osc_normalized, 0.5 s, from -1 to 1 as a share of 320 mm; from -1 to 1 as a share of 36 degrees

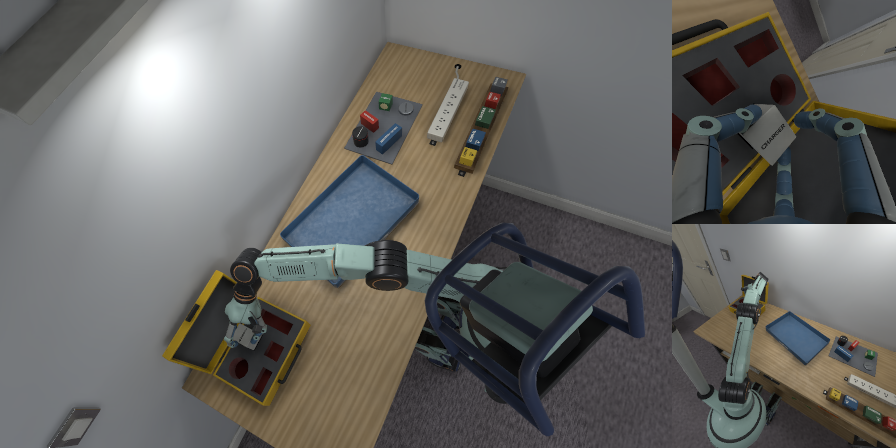R 586 423 996, 2 66 -75, 87 36 34, 50, tips 0 -37 147, 19 11 143, -34 20 147. Base. Camera 123 391 2085, 30 -33 -90, -89 -44 -14

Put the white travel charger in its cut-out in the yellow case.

[-0.002, -0.001, -0.039, 0.000, 0.000, 0.000, 0.52, 0.000, 0.000, 0.000, 0.000, 0.000, 0.000, 0.000, 0.000, 0.000, 0.000, 0.000, 0.000]
